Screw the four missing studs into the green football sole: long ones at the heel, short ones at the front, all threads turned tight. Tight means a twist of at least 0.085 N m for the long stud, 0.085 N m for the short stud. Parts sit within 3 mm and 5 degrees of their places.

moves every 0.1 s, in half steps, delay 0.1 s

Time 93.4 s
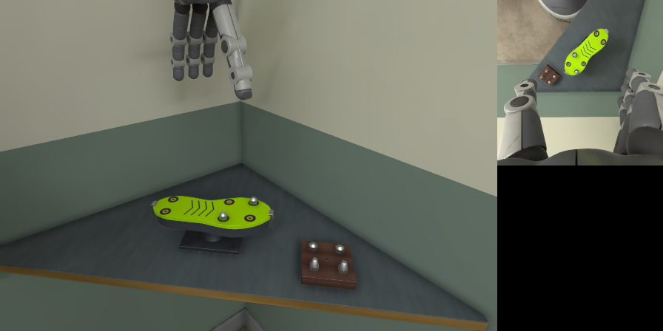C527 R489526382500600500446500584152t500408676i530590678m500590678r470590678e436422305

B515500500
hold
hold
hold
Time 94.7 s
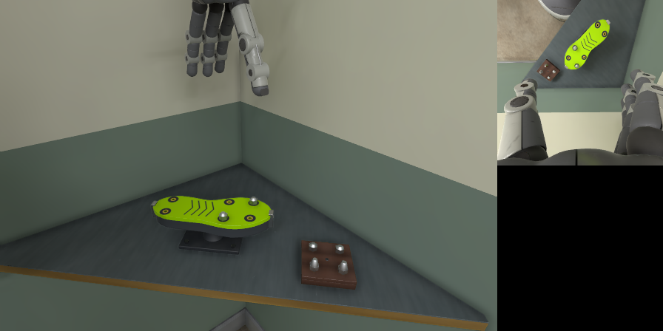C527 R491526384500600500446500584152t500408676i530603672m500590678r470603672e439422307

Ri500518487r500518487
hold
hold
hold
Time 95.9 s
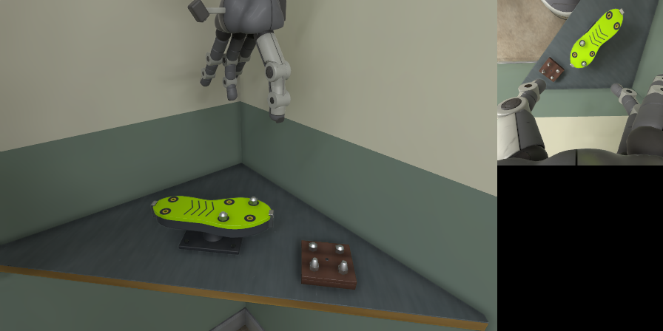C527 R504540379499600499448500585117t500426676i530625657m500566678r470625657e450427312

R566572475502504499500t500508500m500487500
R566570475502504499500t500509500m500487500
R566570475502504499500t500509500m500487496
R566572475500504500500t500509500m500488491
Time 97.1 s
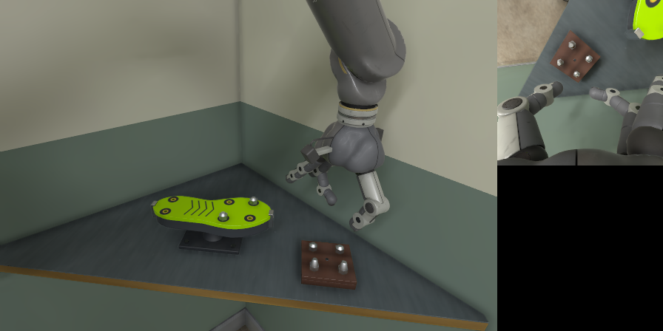C527 R544590364499600500457500590041t500461664i530625657m500525660r470625657e484460319

R504556499t500507496
R499546498502502499500t500505499
R497532500t500505501
R500520500t500499500i500499501m500496499r500499501
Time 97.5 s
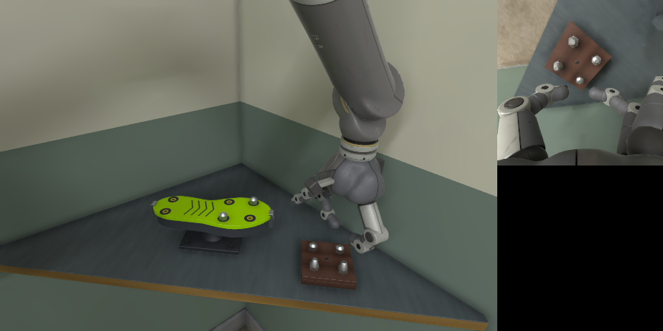C527 R545602364500600500459500591031t500470657i530625657m500525660r470625657e487466321

R500512500t500502500i500499500m500499500r500499500
R500506500t500502499i500499501m500496499r500499501
R500502500t500502500i500502498m500501500r500502498
Rm500502501
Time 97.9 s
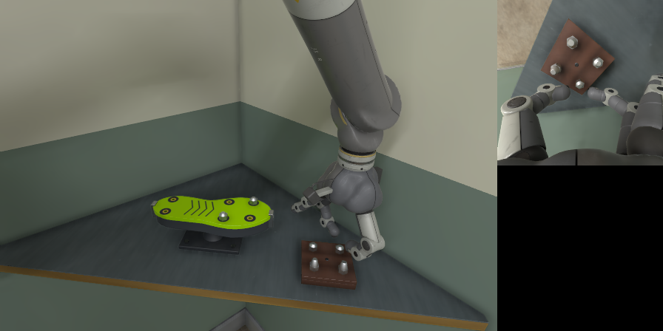C527 R545605364500600500459500591026t500472657i530622659m500522659r470622659e488467321

Ri500503497r500503497
hold
R500500500
R498506501i500503497r500503497
R497514502
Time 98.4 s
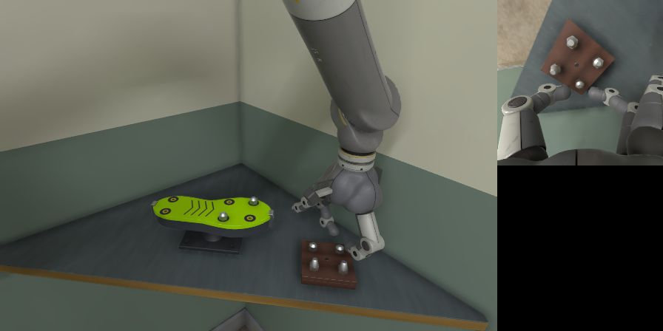C527 R545605364500600500459500591028t500473658i530622659m500524660r470622659e488468321

R498518501
R500520500
R499516498
R499512498
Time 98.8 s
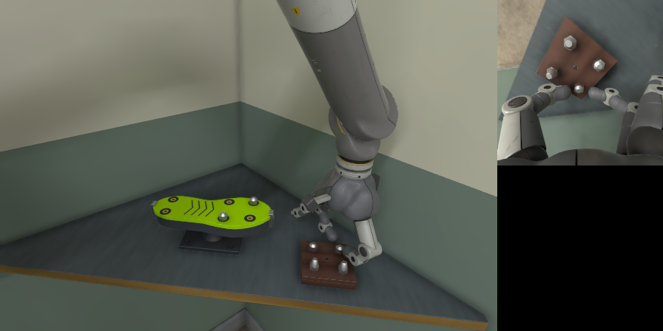C527 R545609364500600500459500591028t500473657i530622659m500525660r470622659e489470322

R500508500
R500506500
hold
R500504500
hold
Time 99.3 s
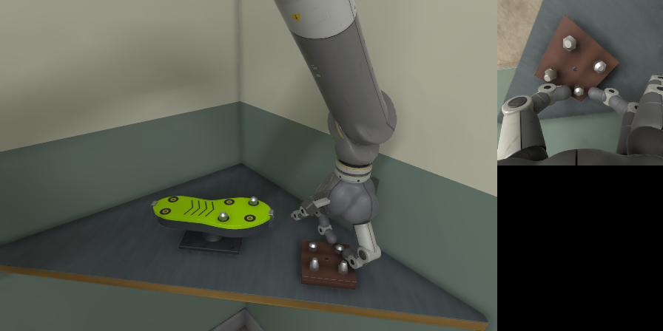C527 R545611364500600500459500591028t500473657i530622659m500524660r470622659e489471322

hold
R500502500t500505501i500503498m500496501r500503498
hold
R499502498m500495500
R499502498t500504500m500495500
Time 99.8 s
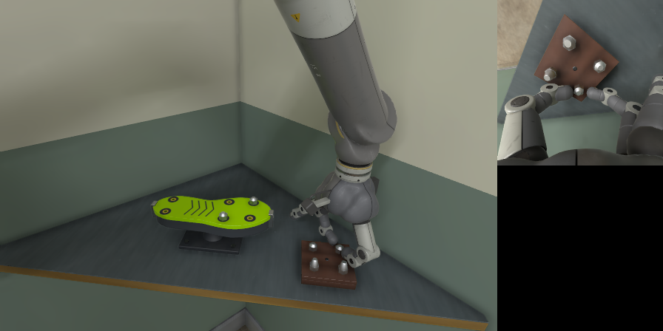C527 R545610364500600500459500591020t500477658i530624657m500520660r470624657e489471322

Rm500495500
Rt500503500m500495500
Rt500503500m500495500
Rt500499500m500499500
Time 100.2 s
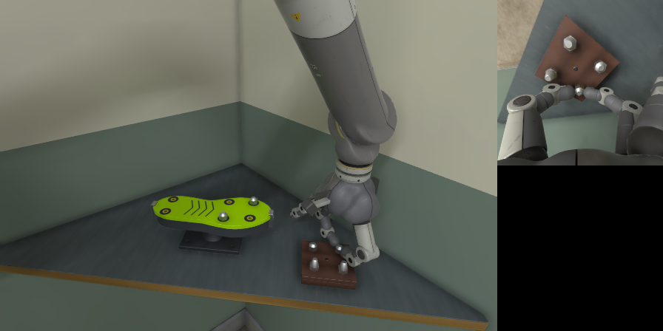C527 R545610364500600500459500591013t500479658i530625657m500516660r470625657e489471322

Rt500500499i500496504m500498498r500496504
Ri500493506r500493506
Rt500502499i500493506m500497499r500493506
Ri500495504r500495504
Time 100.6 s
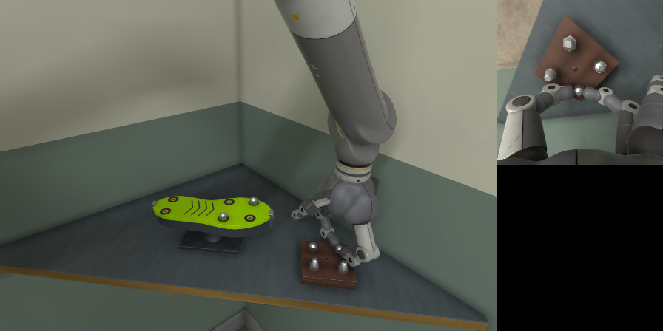C527 R545611364500600500459500591012t500479657i530619662m500515659r470619662e489471322

Ri500495504r500495504
R500500500
R500496500
R500492500
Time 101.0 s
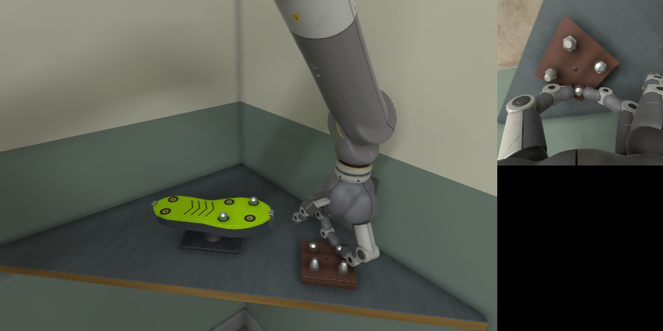C527 R545610364500600500459500591012t500479657i530614666m500515660r470614666e489471322

R500484500
R500478500
R500470500
R500462500
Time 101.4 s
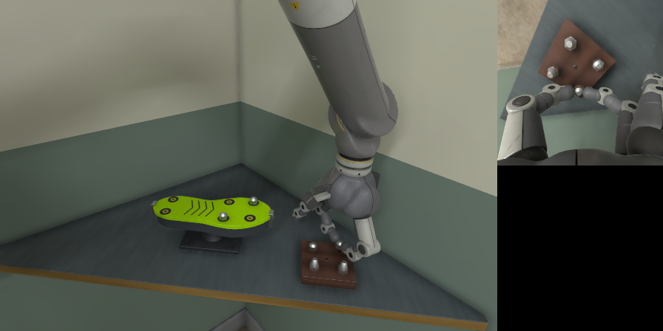C527 R545606364500600500459500591012t500479657i530614666m500515660r470614666e488468321

R500452500
R498446501
R488442504
R476442508498498501500
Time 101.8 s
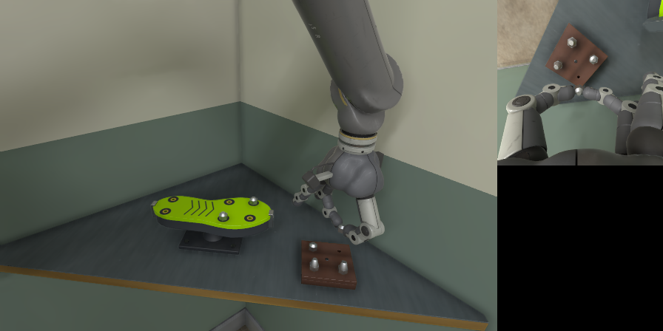C527 R543594365500600501459500591012t500479657i530614666m500515660r470614666e484460319

R454454519
R433472528
R417486536e454464522
R409496539500498500500e453470528
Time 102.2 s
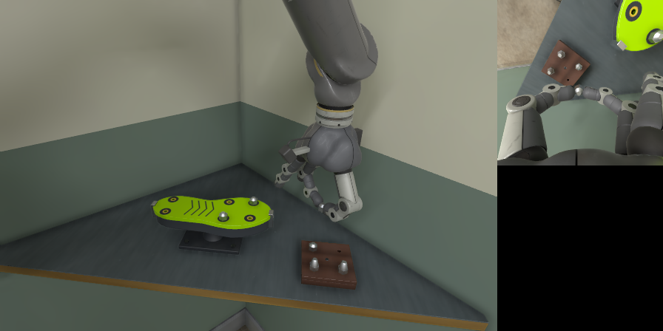C527 R530587370500600500458500591012t500479657i530614666m500515660r470614666e475451322

R406500538
R403500538
R405500540498498501500
R409500539
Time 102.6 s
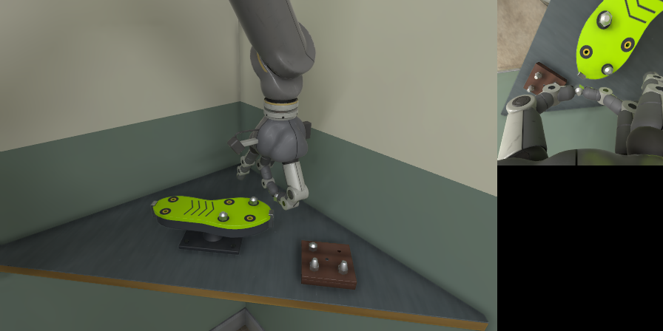C527 R508587379500600500457500590012t500479657i530614666m500515660r470614666e465445327

R418500534
R429502529
R440506523
R452508519501500502500
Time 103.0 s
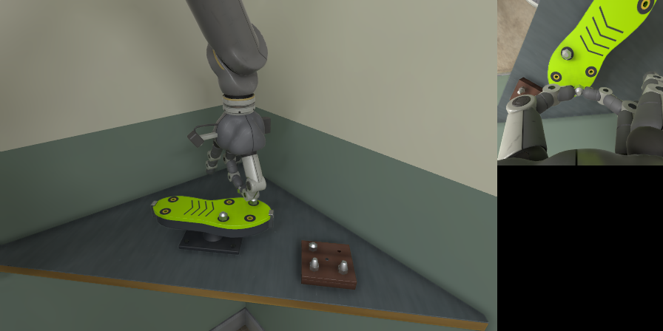C527 R492587386500600499456501590012t500479657i530614666m500515660r470614666e457443332

R471512512
R488514507
R496512501
R500508500
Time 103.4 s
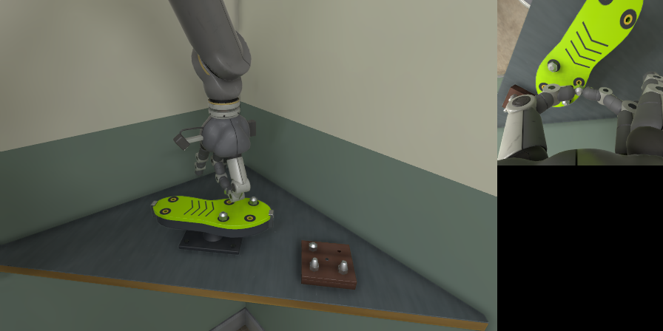C527 R488590388500600500456500590012t500479657i530614666m500515660r470614666e456444334

hold
hold
hold
R500504500
R499510498
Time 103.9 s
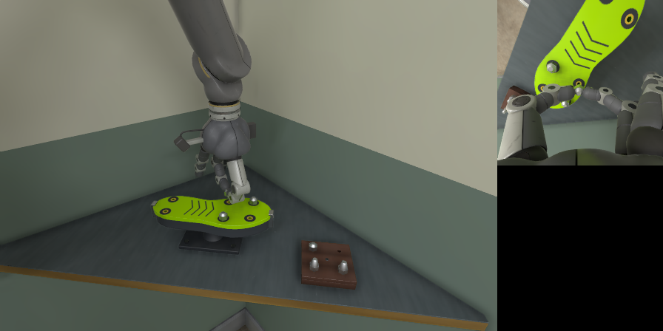C527 R488591388500600500456500590012t500479657i530614666m500515660r470614666e457445334

R499514498
R500514500
R500512500
R500508500
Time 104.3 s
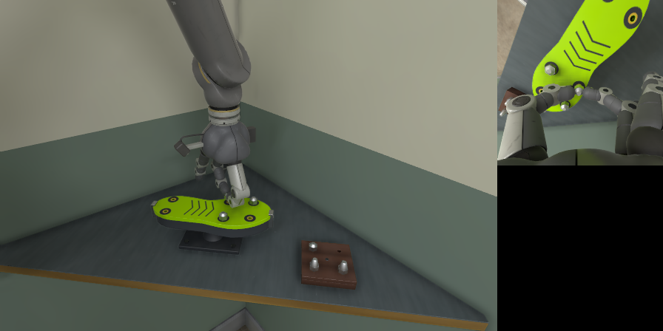C527 R488594388500600500456500590012t500479657i530614666m500515660r470614666e458446335

R500506500
R500506500
hold
R500506500
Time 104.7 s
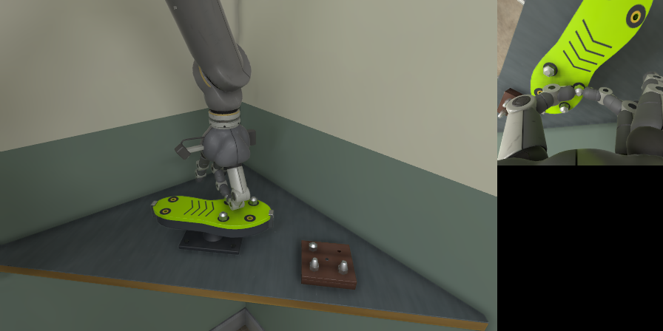C527 R488595388500600500456500590012t500479657i530614666m500515660r470614666e458447336

hold
hold
hold
R499498498t500501500
R499496498m500499500
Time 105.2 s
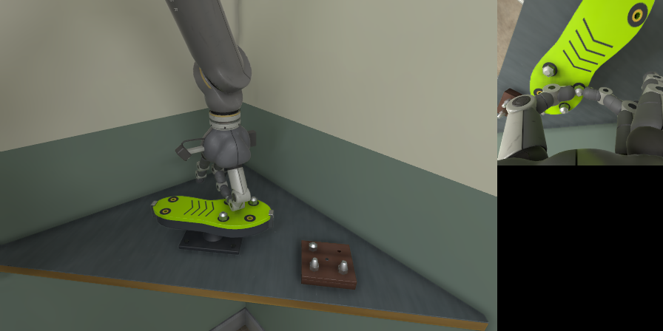C527 R488595388500600500456500590012t500479657i530614666m500515660r470614666e458447336

R499490498t500499500m500501500
R499484498t500498500m500502500
R505480496t500496499m500503499
R511480494t500494500i500504497m500508500r500504497
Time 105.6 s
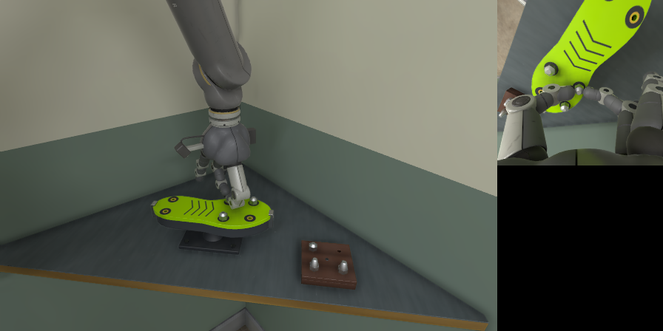C527 R488593387500600500456500590015t500478657i530614666m500516660r470614666e457445334

R520482490500510500500t500496500i500507494r500507494
R530486487500522500500i500508493r500508493
R537490482500540500500t500499501i500507494m500503500r500506494
R541496479500560500500r500505496
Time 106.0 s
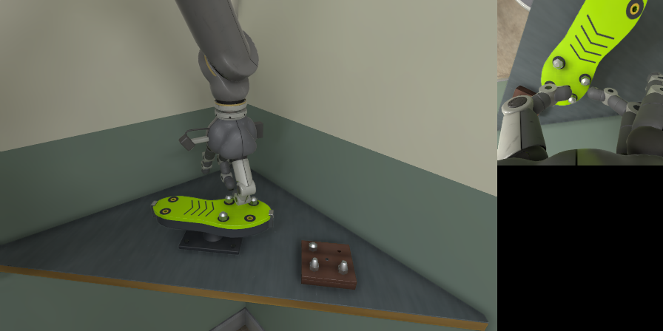C527 R493589385500600500468500595026t500474657i530621660m500523660r470621660e458444332

R547498477500584500500m500501500
R551500474500600500500i500501499
R555500471500606500500
R560500470500608500500e494514519
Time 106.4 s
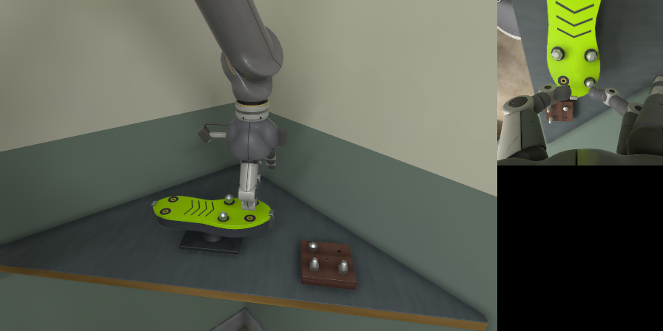C527 R504589379500600500535500594028t500473658i530624657m500525660r470625657e458445334

R563500467500608500500
R564500469500606500500
R566500468500606500500
R563506467500606500500
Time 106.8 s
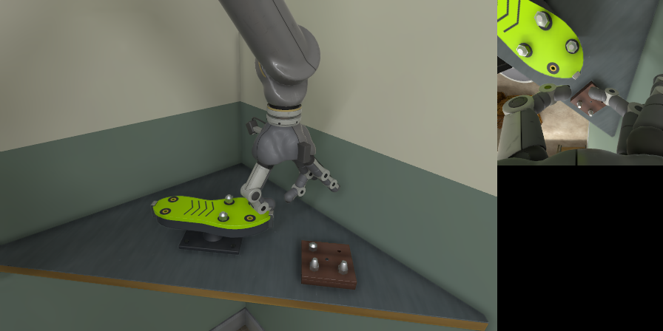C527 R518589372500600500593500536028t500473658i530625657m500525660r470625657e459450338

R555516473499606498500
R546526478499606498500
R531536484500606500500
R519540488500604500500
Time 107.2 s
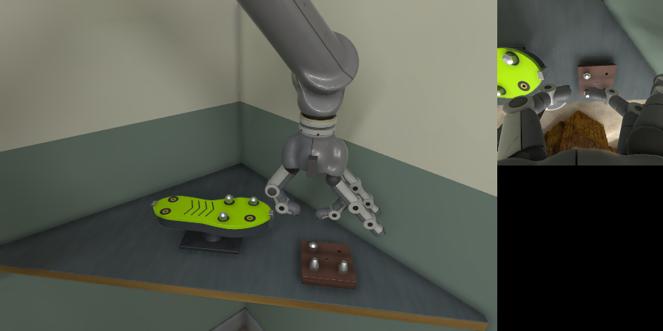C527 R530593366499600500589500455028t500473658i530625657m500525660r470625657e460459345

R509538496499590498500
R503534500500570497500
R500528500500546497500
R500520497500528500500
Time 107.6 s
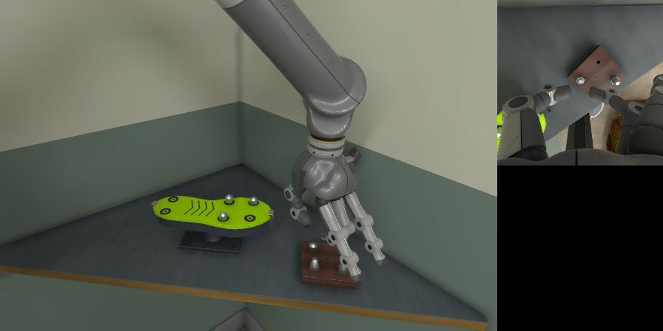C527 R532601366500600500545500411028t500473658i530625657m500525660r470625657e459467352

R500512497500512500500
R499510498
R500506500
R500504500
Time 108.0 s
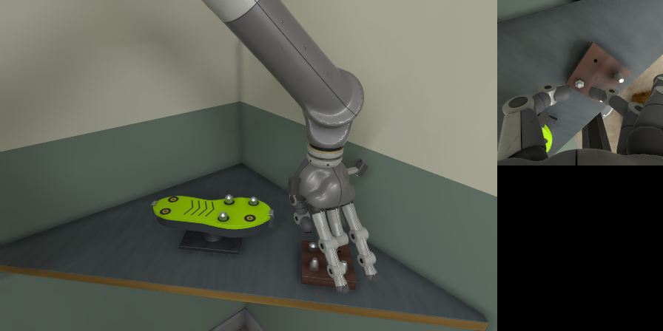C527 R531604365500600500537500407028t500473658i530625657m500525660r470625657e460469352

hold
hold
hold
R500506500
R502514499
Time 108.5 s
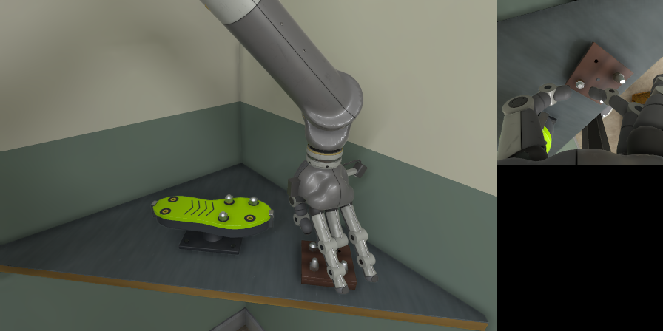C527 R532605365500600500537500407028t500473658i530625657m500525660r470625657e460469352

R502520499
R500522500
R498518501
R498514501
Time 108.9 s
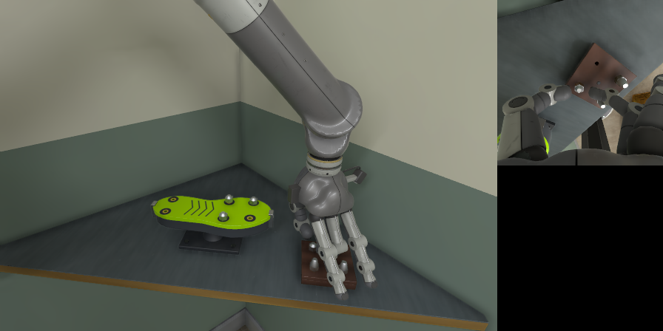C527 R532609365500600500537500407028t500473658i530625657m500525660r470625657e461472353

R500508500
R500504500
R500502500
hold
hold
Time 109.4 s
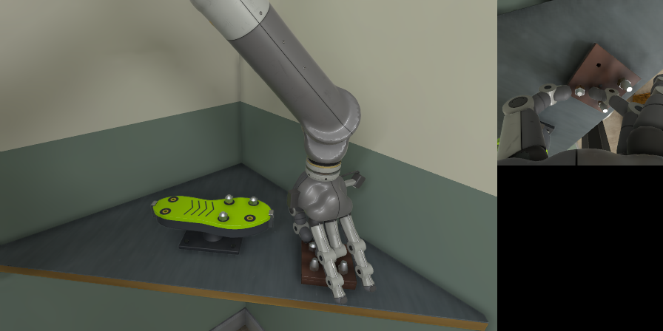C527 R532610365500600500537500407028t500473658i530625657m500525660r470625657e462473353

Rt500505500m500495500
hold
Rm500495500
Rt500503500m500495500
Rt500503500m500495500
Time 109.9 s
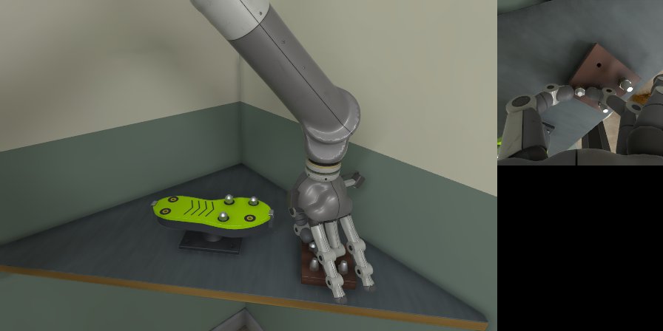C527 R532610365500600500537500407017t500478658i530625657m500519660r470625657e462473353

Rt500503500m500495500
Rt500504500m500495500
Rt500500499m500499499
Rt500500499i500495504m500498499r500497502
Ri500493506m500498498r500495504
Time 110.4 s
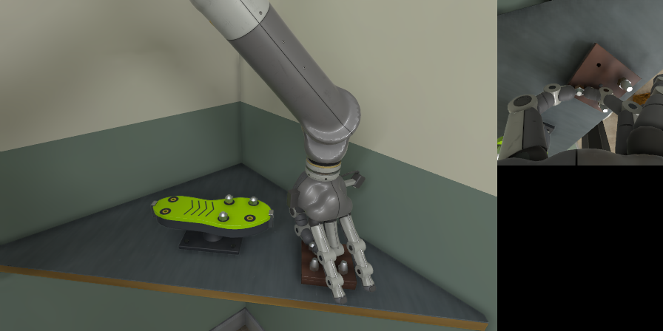C527 R532610365500600500537500407012t500480658i530624657m500516660r470624657e462473353

R500500500t500502499i500492506m500497499r500495505
Ri500493505r500492506
Ri500493505r500494505
Rr500498501
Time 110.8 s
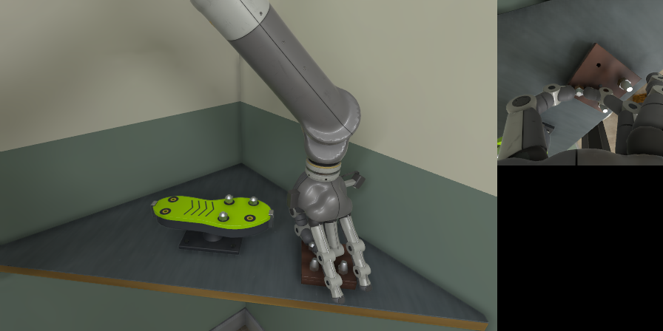C527 R532611365500600500537500407012t500479657i530615664m500515660r470615665e462473353

hold
R500498500
R500496500
R500490500
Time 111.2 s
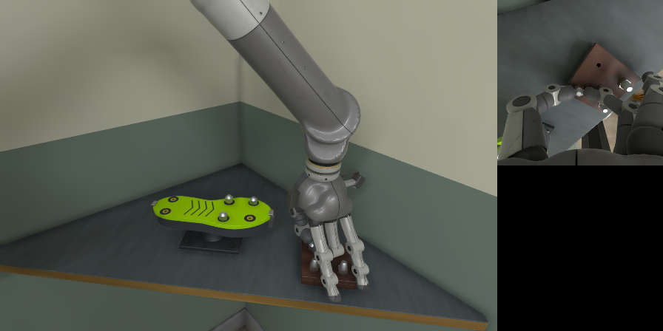C527 R532610365500600500537500407012t500479657i530612667m500515660r470611668e462473353

R500482500
R500474500
R500468500
R500462500
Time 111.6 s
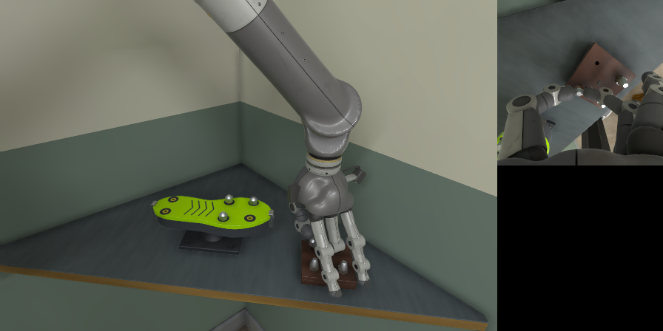C527 R532606365500600500538500407012t500479657i530611667m500515660r470611668e460469352

R500456500
R497448500
R488442501
R471446505e462462499
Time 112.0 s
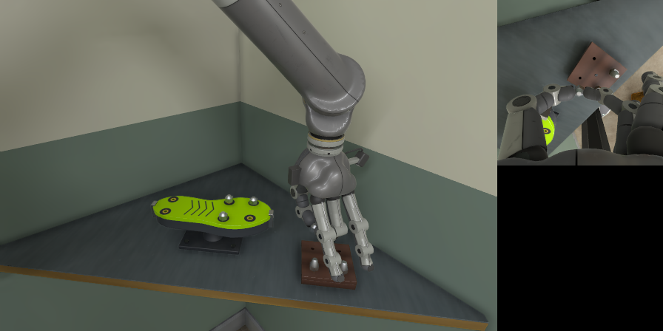C527 R531595365500600500537500407012t500479657i530611667m500515660r470611668e456461350

R450458510
R432472516
R422488516
R419498516
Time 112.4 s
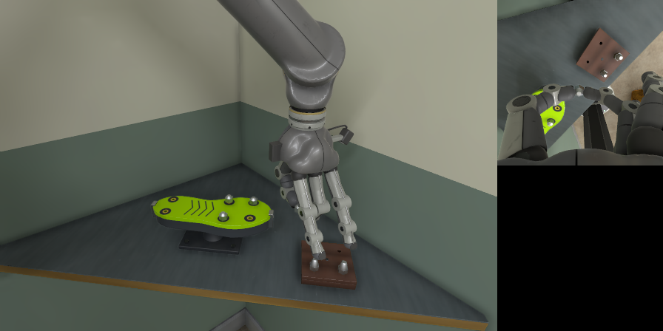C527 R519587368500600500537500407012t500479657i530611667m500515660r470611668e444453351

R425502514
R437504513
R450508510
R466510508
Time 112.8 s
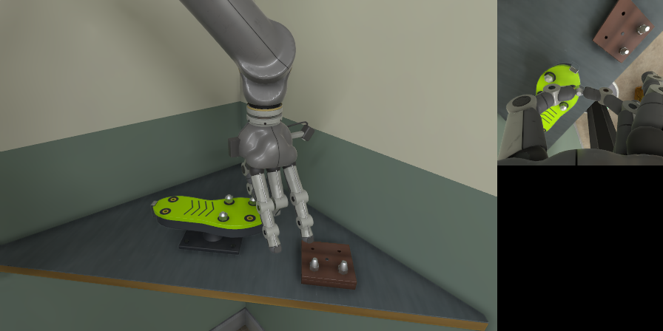C527 R503588371500600500537500407012t500479657i530611667m500515660r470611668e435449351

R482514503
R493514500
R497510500
hold
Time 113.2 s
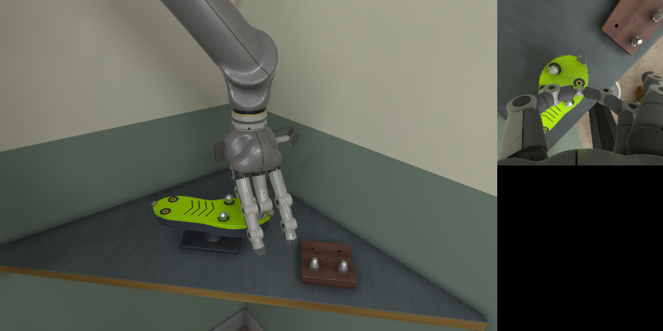C527 R500590372500600500537500407012t500479657i530611667m500515660r470611668e434450352

hold
hold
R501506502
R501512502
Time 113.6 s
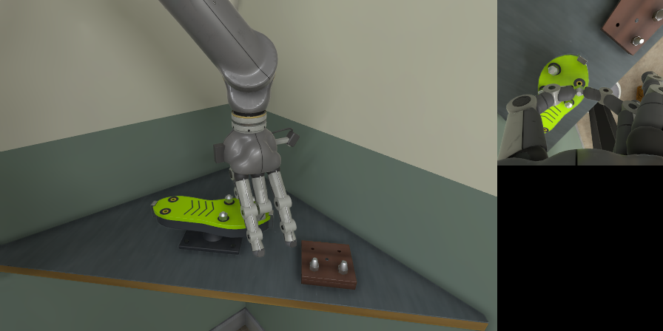C527 R499591372500600500537500407012t500479657i530611667m500515660r470611668e434450352

R503514500
R502512499
R500510500
R500508500
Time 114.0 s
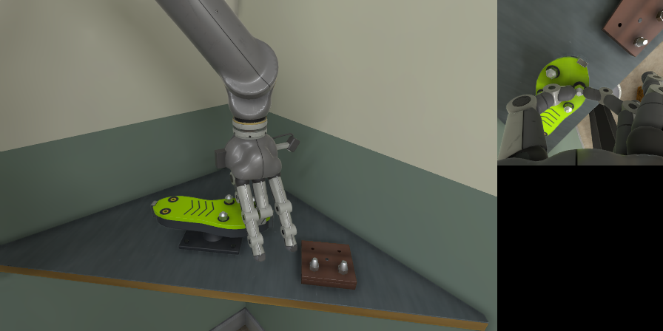C527 R500594372500600500538500407012t500479657i530611667m500515660r470611668e436452353

R500506500
R500506500
hold
R500504500
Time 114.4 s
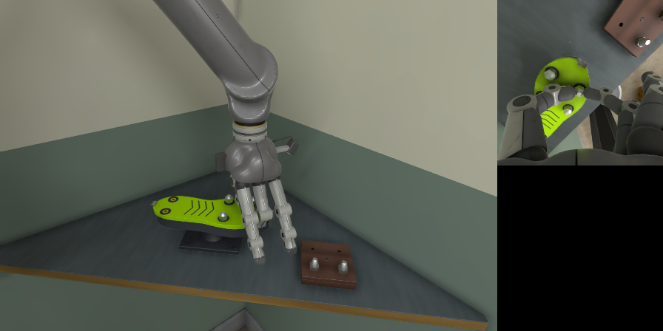C527 R500595372500600500537500407011t500480657i530611667m500515660r470611668e436453353

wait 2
R500502500t500501501i500499501r500505497
R500500500t500500501i500499500m500499500r500502499
R500496500t500499500i500500499m500501500r500499500
R498492501t500498500i500501499m500502500
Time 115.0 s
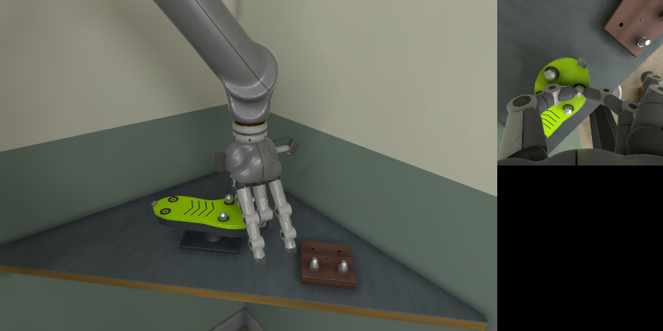C527 R500595372500600500537500407013t500480657i530610667m500516660r470612667e436453353

R498478501t500496499m500503499r500497502
R498464501t500495500m500504500r500497502
R500456500t500488502i500506496m500513500r500505497
R500454500t500489501i500508494m500514501r500511491
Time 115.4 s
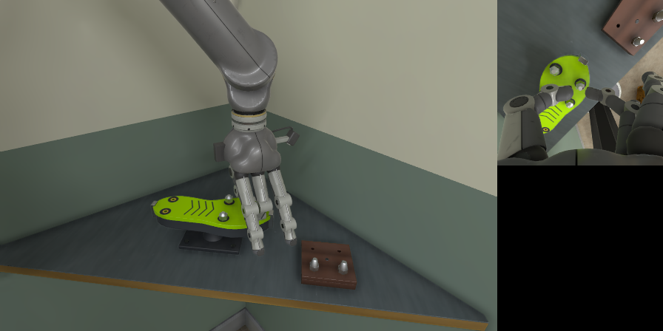C527 R500588372500600500537500407025t500474657i530613666m500522660r470611668e433449351

R498462501t500491500i500509494m500511500r500512490
R500474500i500507495r500505495
R500488500t500498501i500504496r500505496
R500496500t500499501i500502498
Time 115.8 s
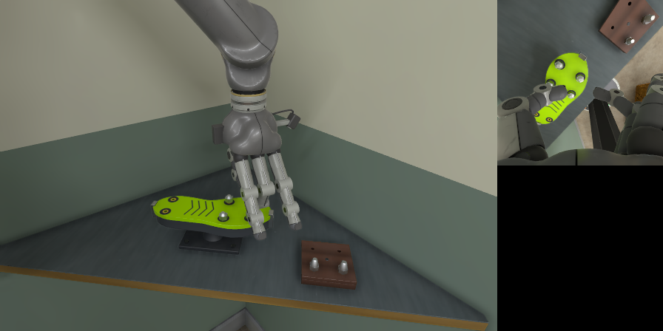C527 R499581372500600500537500407044t500465657i530623659m500533660r470617664e431445349

Ri500503497
Ri500503497r500505495
Ri500505496r500504496
Rt500493507m500507507r500504496
